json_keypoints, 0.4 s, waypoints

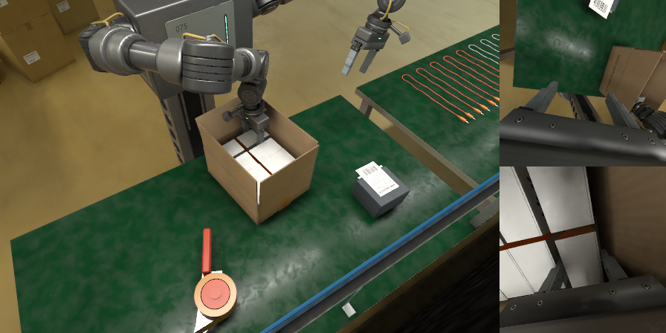R 321 38 103, 0 0 -100, -100 -4 0, 63. L 419 357 294, 1 -34 -94, 3 -94 34, 90. Base. Camera 905 -374 875, -50 34 -79, 58 82 -2
{"right": {"points": [321.0, 38.3, 223.5, 362.4, 40.3, 103.5, 279.9, 36.6, 103.4]}, "left": {"points": [418.0, 397.9, 407.0, 421.0, 305.1, 313.2, 417.5, 408.1, 275.4]}, "base": [0.0, 0.0, 0.000]}

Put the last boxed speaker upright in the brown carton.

{"right": {"points": [320.4, 37.8, 229.8, 362.0, 40.4, 109.8, 279.3, 36.0, 109.7]}, "left": {"points": [417.3, 397.5, 407.1, 420.2, 304.7, 313.3, 416.9, 407.7, 275.6]}, "base": [0.0, 0.0, 0.001]}
